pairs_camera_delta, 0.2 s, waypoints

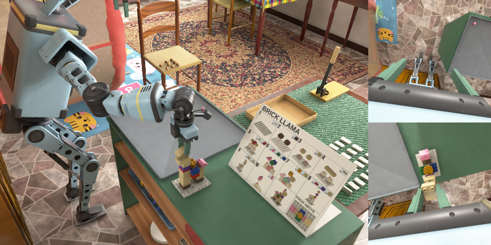R 0 94 1225, 0 78 62, 51 53 -68, 30. L -314 -561 1709, 0 79 62, 54 52 -66, 110. Base. Camera 1036, 0 -78 -62

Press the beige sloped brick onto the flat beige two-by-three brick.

R: position x=+3 y=+4 z=-1 rotation rx=-0.1 ry=-0.3 rz=-0.4 grip=-30 | L: position x=+0 y=+1 z=+0 rotation rx=+0.0 ry=-0.1 rz=+0.0 | base forward=+0 left=+0 turn_left=+0.0
